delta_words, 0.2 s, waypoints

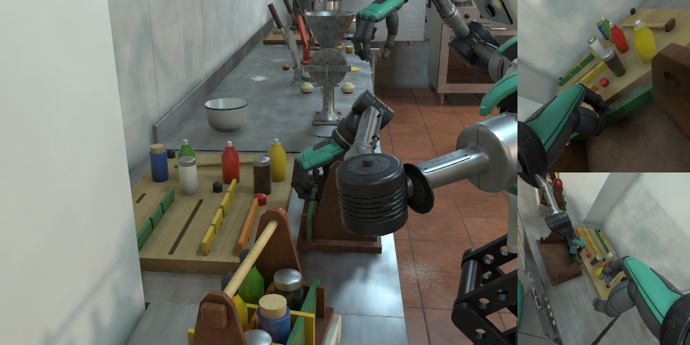R 257 238 1317, -7 100 -3, -88 -7 -47, 40, tips 15 19 124, 24 74 125, 6 75 125, -10 40 67, -21 39 60. L 97 488 1108, -5 100 3, 99 5 -16, 3, tips 15 -37 124, 23 -55 125, 6 -55 125, -10 -43 56, -22 -42 51. Base. Camera 549, -1 36 93, 100 3 0

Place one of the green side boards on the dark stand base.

R left 1 up 1 open 1t500500500i500500500m500500500r500500499l500500500 L up 1 near 1 tipaway 0 close 2t500498500i499501500m499501500r500501500l501502501 B500500500
